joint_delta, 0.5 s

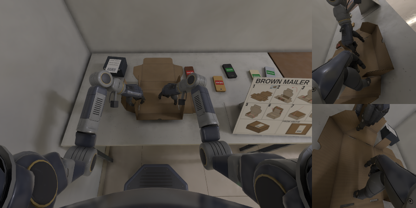R joints -1 25 -5 70 35 -76 -63, 519 -66 16, 1 0 -100, 41 91 0, 55, tips 15 -1 124, 15 94 126, 6 43 74, -10 40 66, -21 39 59. L joints 24 23 -32 87 46 -89 -60, 465 100 71, -1 0 -100, -29 96 0, 18, tips 15 -24 124, 15 -70 125, 7 -43 74, -10 -40 64, -22 -39 59. Torso joints 617. Base. Head 0 59. Camera 98 1 682, 51 0 -86, 0 -100 0

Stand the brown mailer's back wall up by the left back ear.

R502489504486510515485485t505504501i501499500m500500500r500500500l501500500 L460628525460557443549499t500501500i500500500m500500500r500500501l500500500 T499 B500500500 E500500
